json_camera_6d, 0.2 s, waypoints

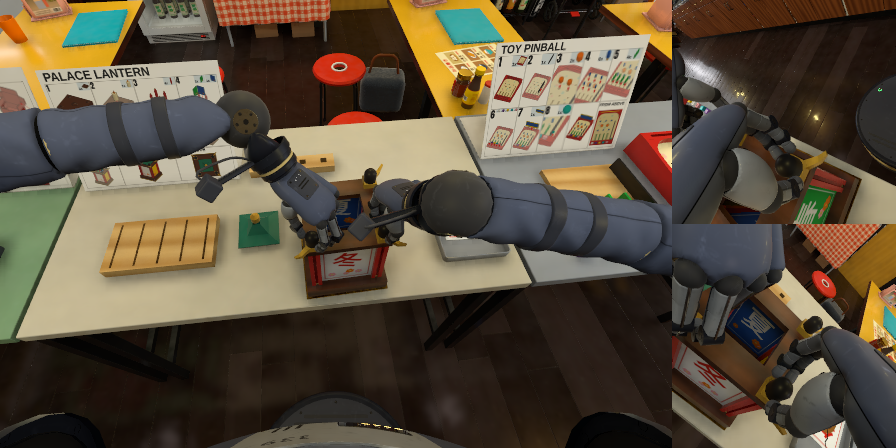R 87 8 567, 1 56 83, -29 -79 54, 25, tips 15 27 124, 24 66 125, 6 68 125, -10 43 56, -22 42 50. L -43 23 558, -1 56 83, -87 -41 26, 25, tips 16 -27 124, 24 -67 126, 6 -67 125, -10 -42 56, -22 -42 51. Base. Head 0 56. Camera 693, 0 -56 -83
{"right": {"position": [0.087, 0.008, 0.567], "rotation": [-0.956, 0.249, -0.157, -0.295, -0.791, 0.536], "gripper": 0.025, "thumb": [0.015, 0.027, 0.124], "index": [0.024, 0.066, 0.125], "middle": [0.006, 0.068, 0.125], "ring": [-0.010, 0.043, 0.056], "little": [-0.022, 0.042, 0.050]}, "left": {"position": [-0.043, 0.023, 0.558], "rotation": [-0.485, 0.724, -0.490, -0.874, -0.409, 0.262], "gripper": 0.025, "thumb": [0.016, -0.027, 0.124], "index": [0.024, -0.067, 0.126], "middle": [0.006, -0.067, 0.125], "ring": [-0.010, -0.042, 0.056], "little": [-0.022, -0.042, 0.051]}, "base": [0.000, 0.000, 0.000], "head": [-0.002, 0.978]}

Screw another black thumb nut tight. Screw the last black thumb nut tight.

{"right": {"position": [0.087, 0.009, 0.567], "rotation": [-0.762, 0.536, -0.363, -0.647, -0.631, 0.428], "gripper": 0.036, "thumb": [0.015, 0.022, 0.124], "index": [0.024, 0.072, 0.125], "middle": [0.006, 0.072, 0.125], "ring": [-0.010, 0.041, 0.060], "little": [-0.021, 0.040, 0.054]}, "left": {"position": [-0.043, 0.023, 0.557], "rotation": [-0.096, 0.826, -0.555, -0.995, -0.081, 0.052], "gripper": 0.037, "thumb": [0.015, -0.022, 0.124], "index": [0.024, -0.073, 0.125], "middle": [0.006, -0.072, 0.125], "ring": [-0.010, -0.041, 0.060], "little": [-0.022, -0.041, 0.054]}, "base": [0.000, 0.000, 0.000], "head": [-0.002, 0.978]}
